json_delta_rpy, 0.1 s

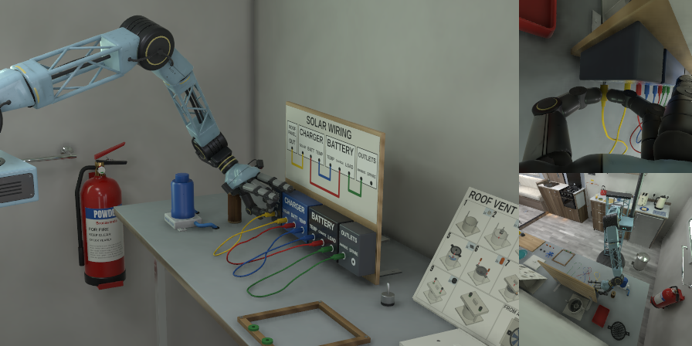R 923 -5 67, 32 -65 -69, -16 -76 63, 6, tips 0 -18 159, 30 119 162, 0 11 160, -30 124 158. Camera -490 -1793 780, 59 77 -25, 79 -61 0

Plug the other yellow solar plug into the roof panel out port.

{"arm": {"grip": 0.00}}
